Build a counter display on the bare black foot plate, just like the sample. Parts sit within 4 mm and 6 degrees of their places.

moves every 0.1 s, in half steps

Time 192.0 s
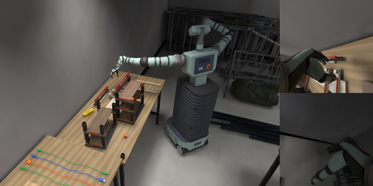C536 R675715845500600499458501591081t513490603i518589604m503590605e749699800 L440790720506599488587500550045t512489605i518432606m503432605e517729693

L534558418511434507500e503508474
L538556418509434509500
L538554420507438509500
L533548430505446508500
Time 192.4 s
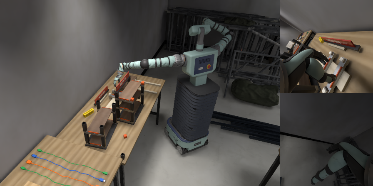C536 R675715845500600499458501591081t513490603i518589604m503590605e749699800 L447804703503600498553500585045t512489605i518432606m503432605e518731687

L527538445505456506500
L517522468502474504500
L509506487500488502500
hold
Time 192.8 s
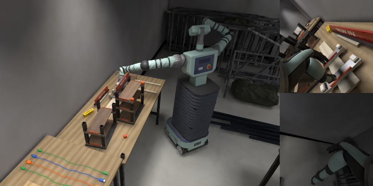C536 R674715845500600499458501591081t513490603i518589604m503590605e749699800 L451810695500600500533500594045t512489605i518432606m503432605e518733685

L504498498
hold
L502496498
hold
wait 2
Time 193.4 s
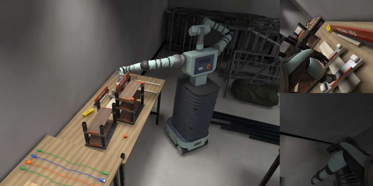C536 R675715845500600499458501591081t513490603i518589604m503590605e749699800 L451810695500600500533500594045t512489605i518432606m503432605e518733685

hold
hold
L504496500
hold
L502496500
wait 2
L503496510
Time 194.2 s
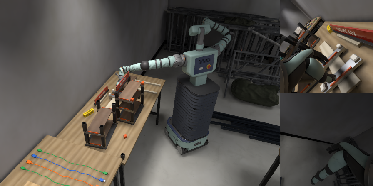C536 R675715845500600499458501591081t513490603i518589604m503590605e749699800 L451810695500600500533500594045t512489605i518432606m503432605e518733685

L502496520
L502496516
L501496508500502502500
L502496504
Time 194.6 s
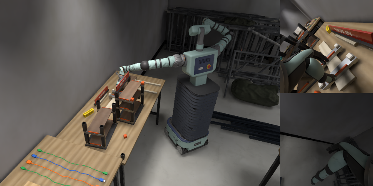C536 R674715845500600499458501591081t513490603i518589604m503590605e749699800 L451810698500600500534500594045t512489605i518432606m503432605e518734687

hold
L502496500
hold
hold
L502512498t501496500i500503500m500503500
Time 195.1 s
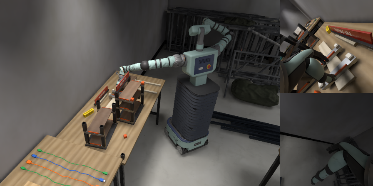C536 R675715845500600499458501591081t513490603i518589604m503590605e749699800 L451810699500600500534500594044t512489605i518433606m503432605e518734687

L502530498i500502500m500501500
L504540500t501491499i500505499m500502499
L504542500t500499500i500501500m500501500
L502540500t500495499i500505499m500503499
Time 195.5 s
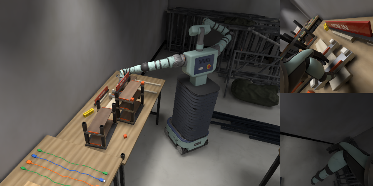C536 R674715845500600499458501591081t513490603i518589604m503590605e749699800 L451820698500600500533500594036t513483604i518436605m503435605e519741690

L502532500500500500500t499500500i500502500m500502500
L502516500t500494500i500507500m500507500
L502502498t500490501i500511501m500511501
Lt500490500i500510500m500511500
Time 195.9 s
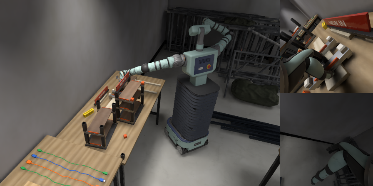C536 R675715845500600499458501591081t513490603i518589604m503590605e749699800 L451823698500600500534500594022t513478605i518444606m503443606e520745693

Lt500501500i500501499m500502500
Lt500495498i500504498m500499499
Lt501487496i500507497m501500498
Lt501484495i499510497m501502498
